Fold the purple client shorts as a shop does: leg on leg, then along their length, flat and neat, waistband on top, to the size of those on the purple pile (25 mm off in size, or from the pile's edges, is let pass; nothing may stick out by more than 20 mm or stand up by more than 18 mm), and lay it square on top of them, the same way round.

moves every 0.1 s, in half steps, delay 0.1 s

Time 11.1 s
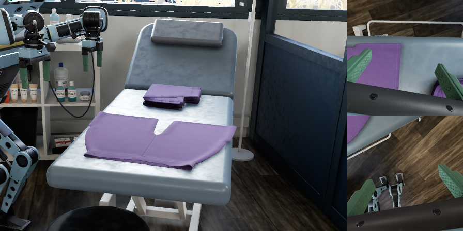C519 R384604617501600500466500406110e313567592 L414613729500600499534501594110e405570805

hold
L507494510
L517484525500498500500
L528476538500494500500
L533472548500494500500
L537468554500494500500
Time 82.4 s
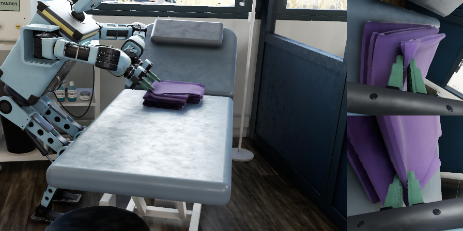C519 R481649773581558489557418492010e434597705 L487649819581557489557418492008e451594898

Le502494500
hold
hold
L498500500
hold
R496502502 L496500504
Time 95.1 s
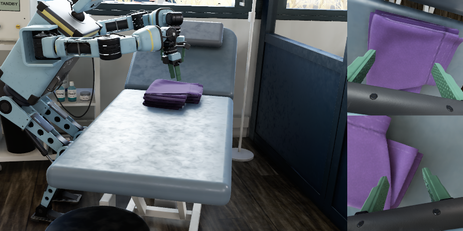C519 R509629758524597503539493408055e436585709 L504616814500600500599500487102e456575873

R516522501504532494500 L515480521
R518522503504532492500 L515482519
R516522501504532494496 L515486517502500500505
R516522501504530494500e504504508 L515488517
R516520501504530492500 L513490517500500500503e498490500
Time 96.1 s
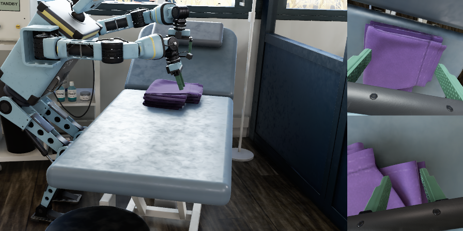C519 R517639759534594495486500401051e438591714 L511610823500600500599500487110e455571873

hold
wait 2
R500506500
R500514498
R500522496
R498526496
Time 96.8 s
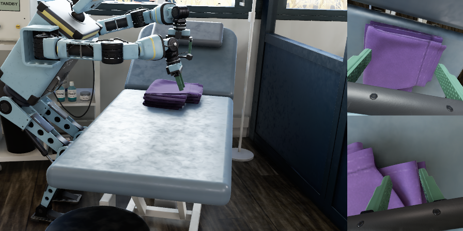C519 R517641758534594495486500401048e438591714 L511609823500600500599500487110e455571873

R498526496
R500524496
R500522496
R500518496
hold
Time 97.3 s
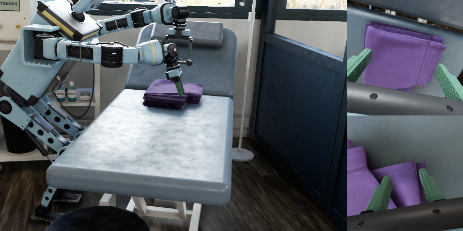C519 R517648757534594495486500401048e437595713 L511609823500600500599500487110e455571873

R500502500
hold
hold
R502504500
R502506498
R502506498
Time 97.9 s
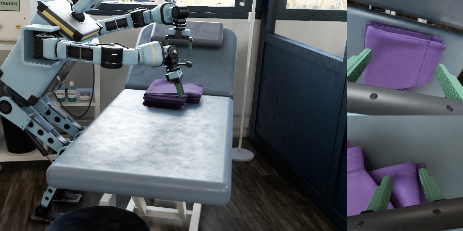C519 R517649757534594495486500401048e437596713 L511609823500600500599500487110e455571873

R502504500
R502502500
hold
hold
R500500500500500500494
hold
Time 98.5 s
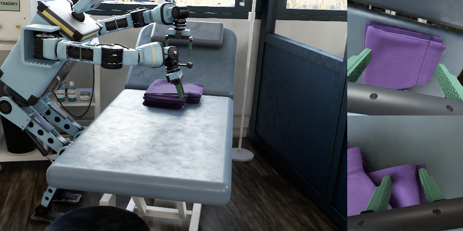C519 R518650757534594495486500401048e437596713 L511609823500600500599500487110e455571873

hold
hold
R500500502500500500493
hold
R500500500
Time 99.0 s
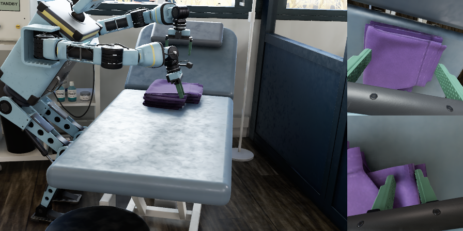C519 R518650757534594495486500401035e437596714 L511609823500600500599500487110e455571873

hold
R500500500500500500490
R500500500500500500490
R500500500500500500503
hold
R500500500500500500490
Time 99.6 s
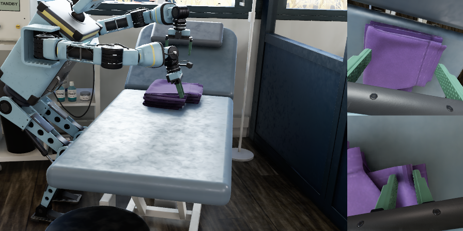C519 R518650757534594495486500401028e437596714 L511609823500600500599500487110e455571873

R500500500500500500490
hold
R500500500500500500503
R500500500500500500495
hold
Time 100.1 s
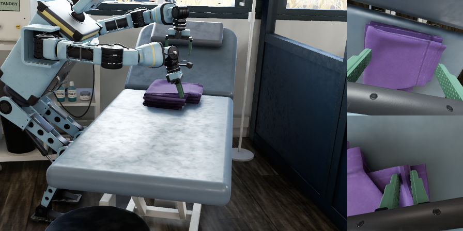C519 R518650757534594495486499401021e437596714 L511609823500600500599500487110e455571873

hold
hold
R500500500500500500493
R500500500500500500493
hold
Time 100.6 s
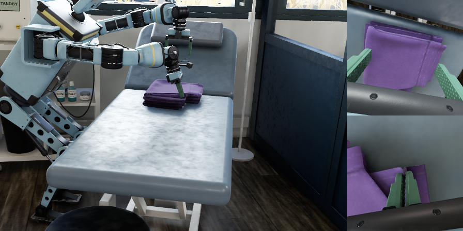C519 R518650757534594495486500401004e437596714 L511609823500600500599500487110e455571873

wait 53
R500496500
R500490502
R500484504
R500482506
R500478508
R499478510
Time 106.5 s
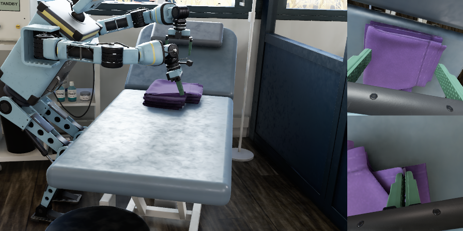C519 R518647758534594495486500401004e438595714 L511609823500600500599500487110e455571873

R499478510
R500482508
R500486506
R500492506
hold
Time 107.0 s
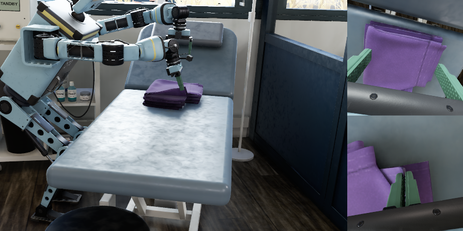C519 R517642760534594495486500401004e438593715 L511609823500600500599500487110e455571873

R500498500
hold
hold
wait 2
R500500498500500500540
R500498498500500500540
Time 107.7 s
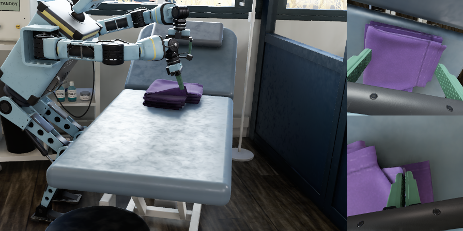C519 R517641760534594495486500401006e438592716 L511609823500600500599500487110e455571873

R500496496500500500540
R500496494500500500538e496490494
R498494494
R498490494
R500486496
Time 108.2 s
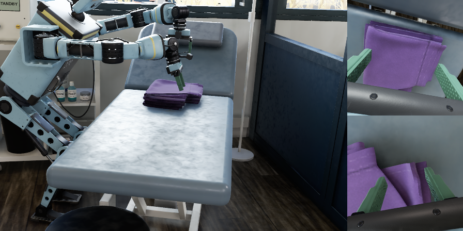C519 R517640759534594495486500401066e438591715 L511609823500600500599500487110e455571873

R500482498
R500488498
hold
R500500500
hold
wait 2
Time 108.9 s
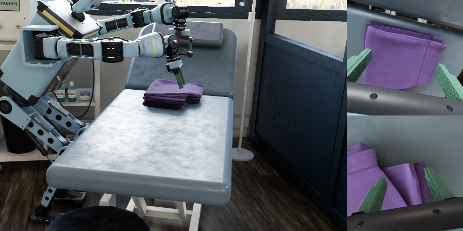C519 R517637759534594495486500401066e438590714 L511609823500600500599500487110e455571873

B505500500
B517500500
B532500500
B544500500
B550500501
